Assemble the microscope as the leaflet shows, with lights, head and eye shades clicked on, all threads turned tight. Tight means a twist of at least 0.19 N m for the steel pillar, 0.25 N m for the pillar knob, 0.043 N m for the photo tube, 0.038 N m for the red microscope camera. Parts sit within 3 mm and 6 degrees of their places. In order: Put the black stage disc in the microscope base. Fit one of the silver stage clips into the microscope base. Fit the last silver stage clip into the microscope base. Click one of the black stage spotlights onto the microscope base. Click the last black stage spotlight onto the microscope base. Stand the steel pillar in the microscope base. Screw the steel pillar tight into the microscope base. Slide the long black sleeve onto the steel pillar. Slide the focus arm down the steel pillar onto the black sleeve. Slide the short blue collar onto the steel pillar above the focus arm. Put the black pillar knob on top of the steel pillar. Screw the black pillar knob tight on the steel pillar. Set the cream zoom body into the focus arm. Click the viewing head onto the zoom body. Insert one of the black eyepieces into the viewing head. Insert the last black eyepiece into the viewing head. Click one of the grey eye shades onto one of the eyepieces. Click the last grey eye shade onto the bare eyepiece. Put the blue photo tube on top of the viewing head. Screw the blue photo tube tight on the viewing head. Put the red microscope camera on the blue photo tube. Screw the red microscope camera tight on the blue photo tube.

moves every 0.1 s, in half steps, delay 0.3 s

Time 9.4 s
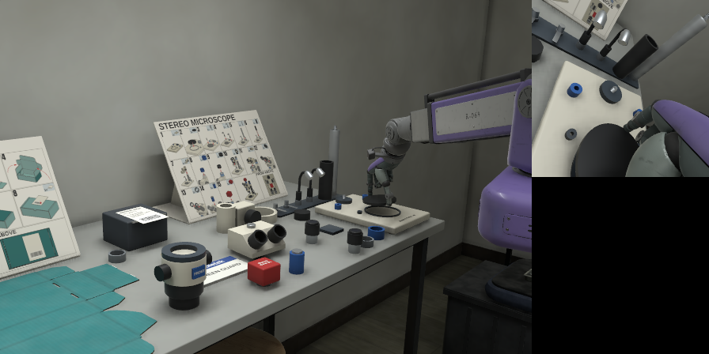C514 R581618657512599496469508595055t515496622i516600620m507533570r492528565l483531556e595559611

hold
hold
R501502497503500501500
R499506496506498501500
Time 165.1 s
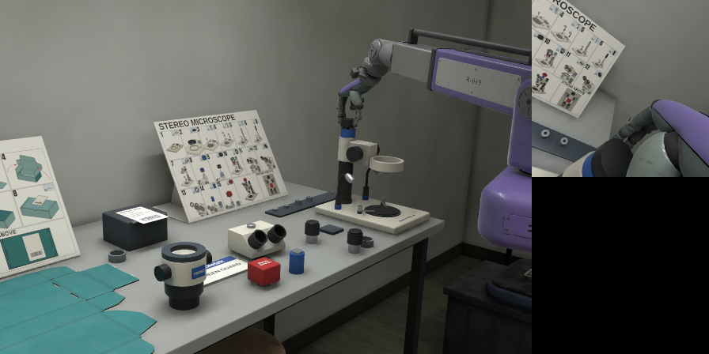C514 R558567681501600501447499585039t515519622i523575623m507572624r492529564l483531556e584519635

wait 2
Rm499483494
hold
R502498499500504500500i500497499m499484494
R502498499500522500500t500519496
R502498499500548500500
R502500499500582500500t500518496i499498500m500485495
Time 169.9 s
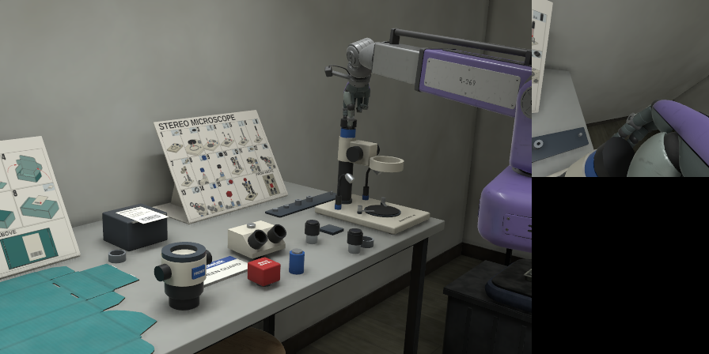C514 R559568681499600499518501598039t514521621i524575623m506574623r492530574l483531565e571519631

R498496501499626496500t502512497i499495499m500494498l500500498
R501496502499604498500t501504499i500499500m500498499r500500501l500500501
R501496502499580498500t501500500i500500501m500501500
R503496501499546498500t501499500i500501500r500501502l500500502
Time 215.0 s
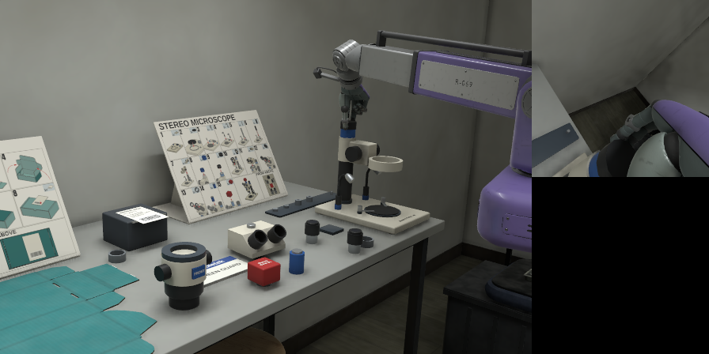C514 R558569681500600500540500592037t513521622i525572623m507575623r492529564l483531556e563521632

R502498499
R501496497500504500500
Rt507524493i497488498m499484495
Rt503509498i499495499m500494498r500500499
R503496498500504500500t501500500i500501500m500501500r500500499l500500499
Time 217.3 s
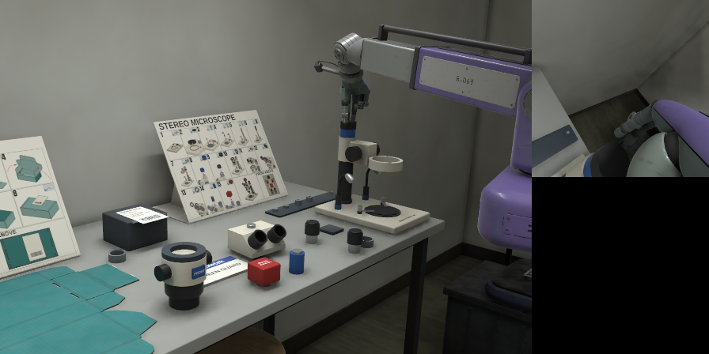C514 R557564680499600500534501594062t515509622i524586623m507586623r491532578l482533570e564517631

R440504394500488500500t501491500i500509498m500510500
R434514385500486500500
R432522382498484501500t500497500
R432526382498484501500
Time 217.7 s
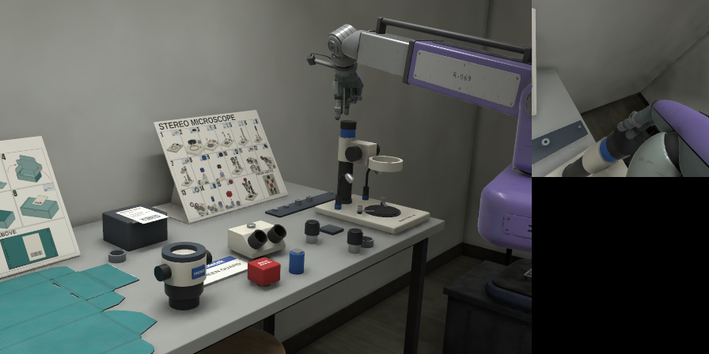C514 R549560667500600500529500596088t515496622i524598621m507599623r491532578l482533570e559512620

R434526385498482501500
R433526384498482501500
R431526385498480501500
R431528385498480501500
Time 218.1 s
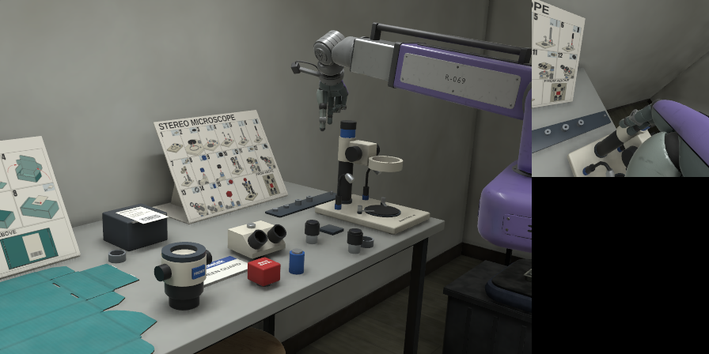C514 R536564643500600500519500598093t515491622i524602619m507604623r491532578l482533570e552516599

R431528385498480501500
R431528385497478499500
R431526385497476499500
R432526386498476501500
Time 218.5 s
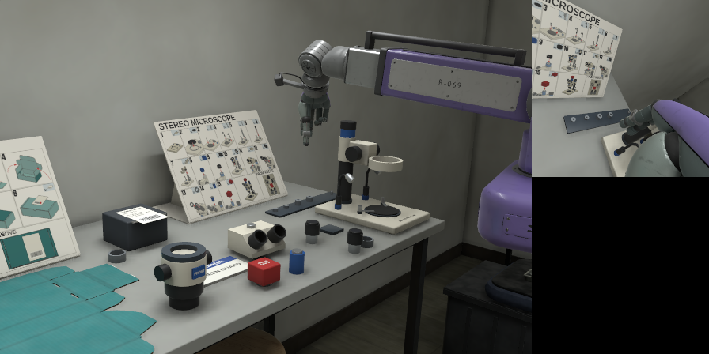C514 R522570620499600501506499600093t515491622i524602619m507604623r491532578l482533570e545521579

R431524385498476501500
R431524385498476501500
R430526386498476501500
R430526386498474501500
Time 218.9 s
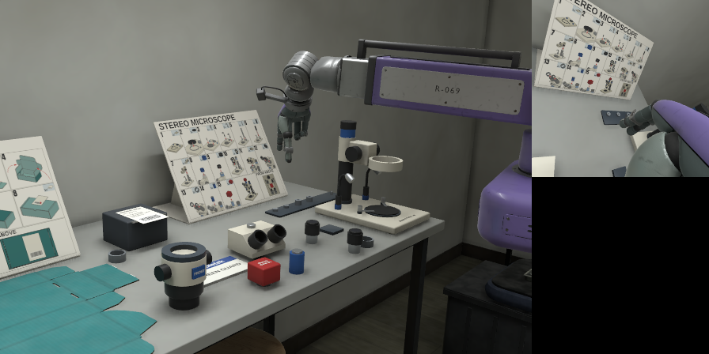C514 R508575597500600501490499599093t515491622i524603619m507604623r491532578l482533570e538525560

R430526386498474501500
R431526385498476501500
R431526388498476501500
R430526386496476501500
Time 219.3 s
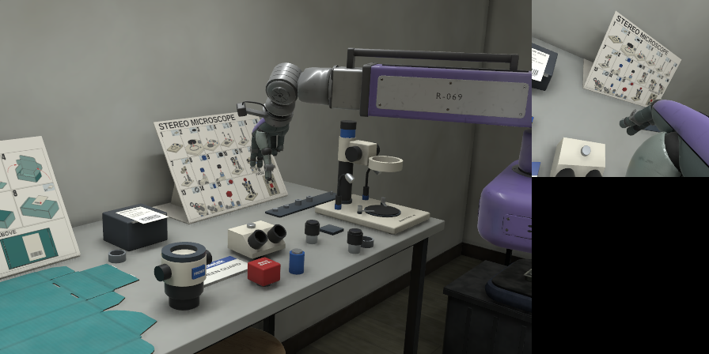C514 R494580574500600501473499596093t515491622i524603619m507604623r491532578l482533570e530530543

R431526388496476501500
R431526388498476501500
R431526388498476501500
R432526394498478501500
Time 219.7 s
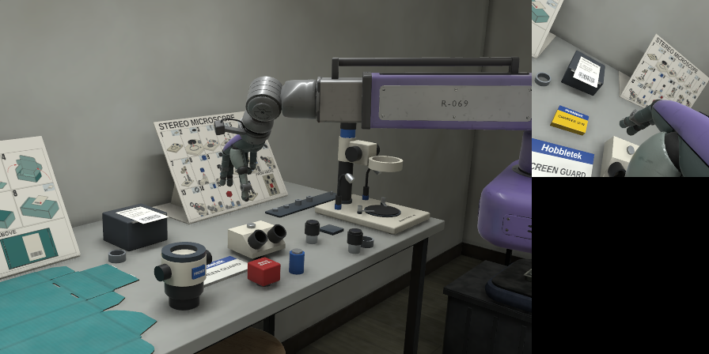C514 R480586551500600500458500591093t515491622i524603619m507604623r491532578l482533570e521534526

R439526404498480501500
R448524417498484501500
R458522434498486501500
R471522454498490501500
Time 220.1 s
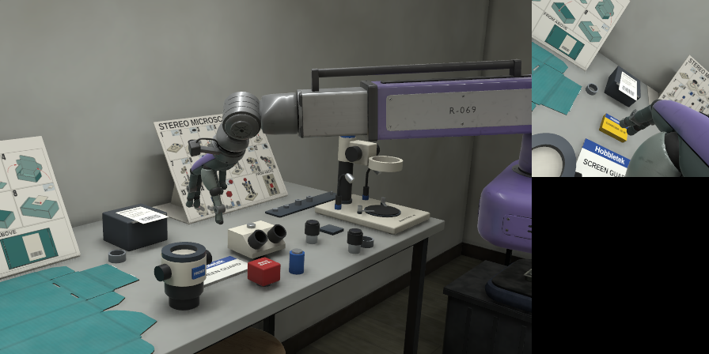C514 R466591529500600500445500583093t515491622i524603619m507604623r491532578l482533570e511538510

R488524479
R498522497
hold
R501502502
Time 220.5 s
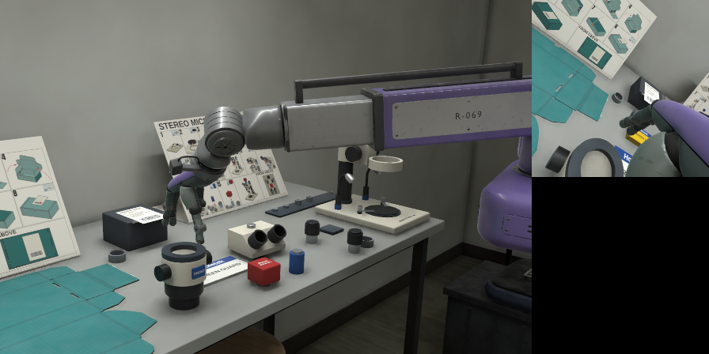C514 R459596517500600500438500578093t515491622i524603619m507604623r491532578l482533570e504543500

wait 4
R504498502
hold
hold
hold
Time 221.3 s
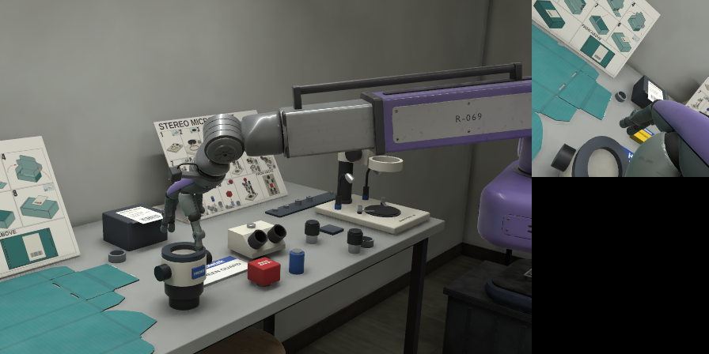C514 R458599517500600500438500578093t515491622i524603619m507604623r491532578l482533570e504545499

R502510503500498500500
R503524505500496500500
R505534504500496500500
R503536501
R503530501
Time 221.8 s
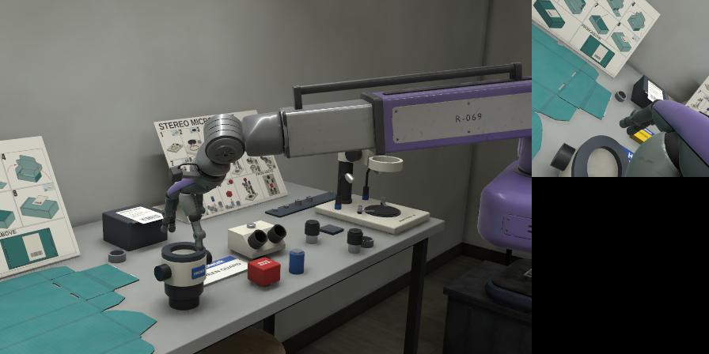C514 R459599517500600500437500578093t515491622i524603619m507604623r491532578l482533570e504546500

R501524502t500501500i500498501m500499500
R501514502t500504500i500496502m500496500
Rt500504500
R503500501t500504500i500495501m500496500
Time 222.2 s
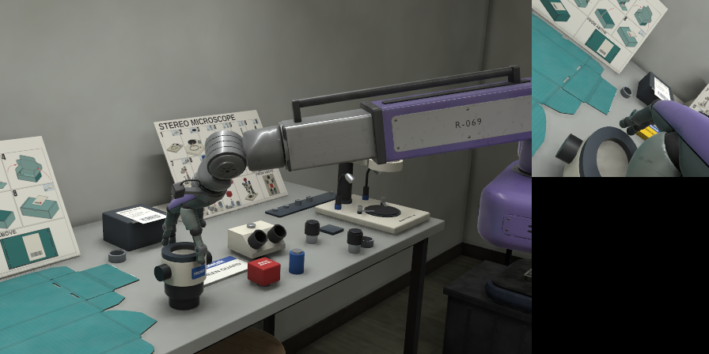C514 R459607517500600500436500577093t515491622i524603619m507604623r491532578l482533570e505552500

Rt500504500i499500500m500496500
Rt500504500i500501500m500496500
Rt500504500i500503499m500496500
Rt500499500m500496500
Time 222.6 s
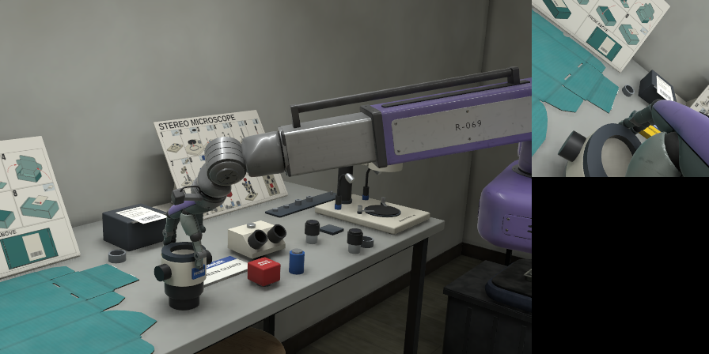C514 R459609517500600500436500577088t515496622i524598621m507600623r491532578l482533570e504554500

Rm499500500
Rt500510500i499495501m500496500r500499498l501500499
Rt501522500i499489503m500490500r500499496l501499497
Rt501530499i499486503m500485500l501499496
Rm500485499r500499496l502499496
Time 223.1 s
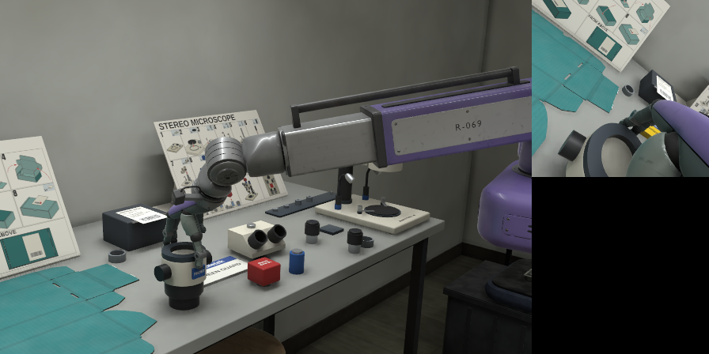C514 R459609517500600500436500577086t515497622i524601620m506596623r491532578l482533570e505554500

Rt501530498i499487503m500484499r500499496l502500496
R505492507r500499496l501500496
R510478518r500499496l501499496
R521460541r500499496l500499496
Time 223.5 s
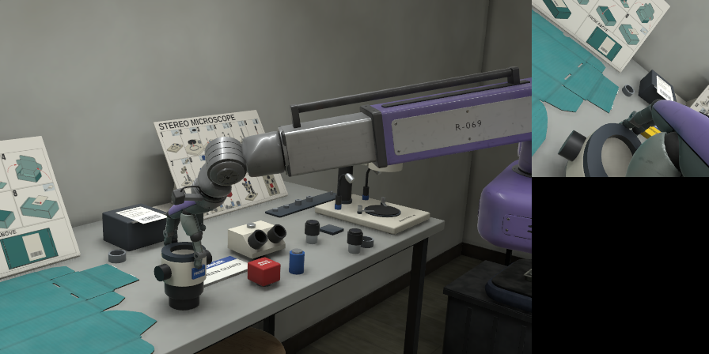C514 R459609517500600500436500577080t515500622i524597621m506594623r491530574l483531565e504554500

R533444567i498489502r500499496l500500496
R544428589r500499496
R551424603t501531497r500500496l500500498
R555420610
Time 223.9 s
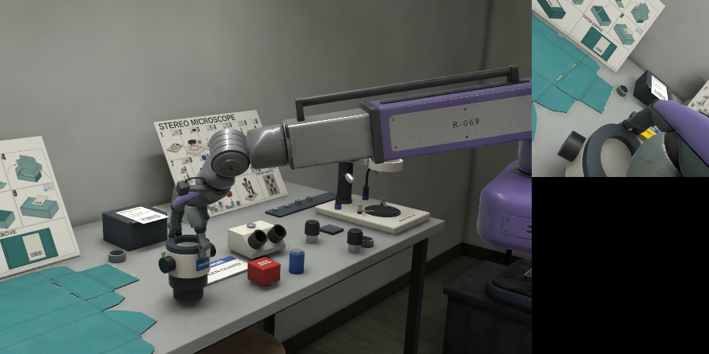C514 R461604523500600500436500577080t515499622i525596621m506593623r492529570l483530560e506551503

R559424612r500500497
R561424611
R563426610503498501500
R565424610r500501497
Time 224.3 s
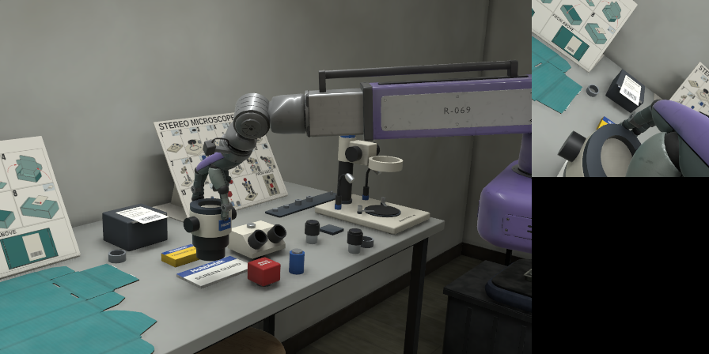C514 R471591543500600499436501577080t515500622i524596621m506593623r492529566l483531557e516540520

R567426609
R570428607
R575430606
R580432603
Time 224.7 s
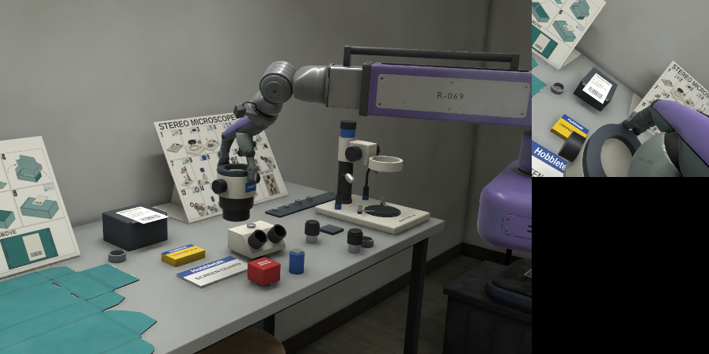C514 R483577565500600500435500576080t515500622i524596621m506593623r492529564l483531556e527528537

R583434601
R586436598
R594438598
R599442595500500500500
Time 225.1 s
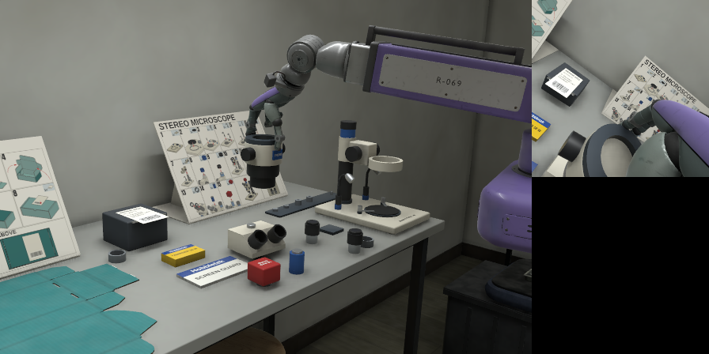C514 R498564586500600500435500576080t515500622i524596621m506593623r492529564l483531556e540518554

R601444591
R602446590
R606448588
R609452585
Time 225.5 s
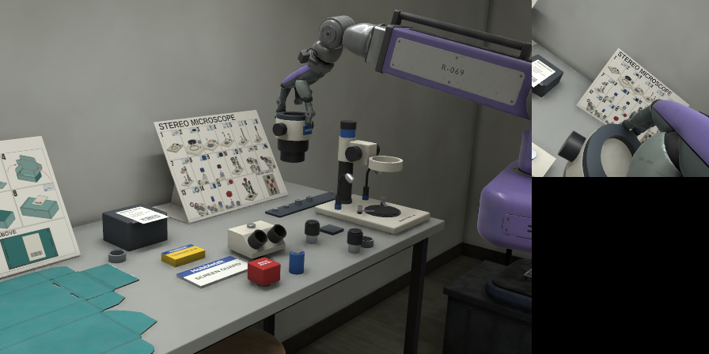C514 R516553606499600500435500576080t515500622i524596621m506593623r492529564l483531556e555509569

R610454583
R612456583
R612458583
R612466583502500499500
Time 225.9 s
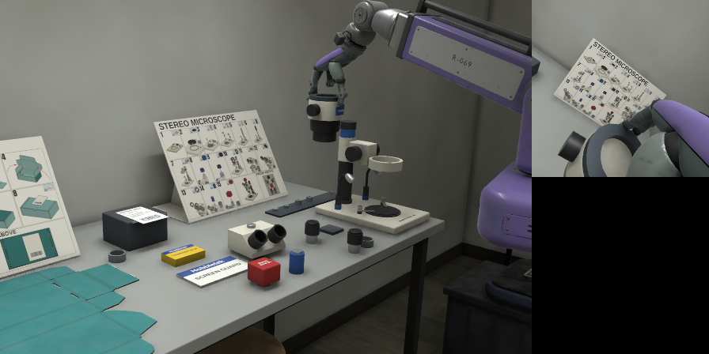C514 R537544623499600500435500576080t515500622i524596621m506593623r492529564l483531556e571502583

R612476583
R608492581
R597512572
R582538560
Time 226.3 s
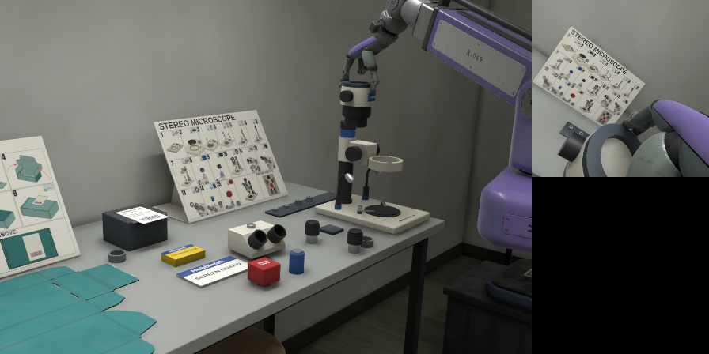C514 R560537640499600500435499576080t515500622i524596621m506593623r492529564l483531556e588496597

R566564547i499490502m501485499
R547584533
R528592520
R513586508
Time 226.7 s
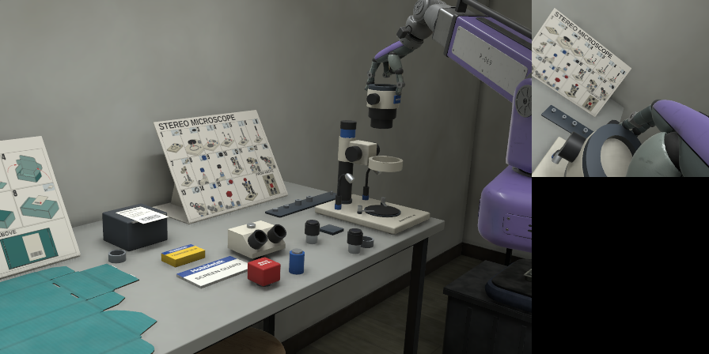C514 R578542654499600500435499576080t515500622i524596621m506593623r492529564l483531556e604497611

R503572501
R499554498
R498538497
R498522497
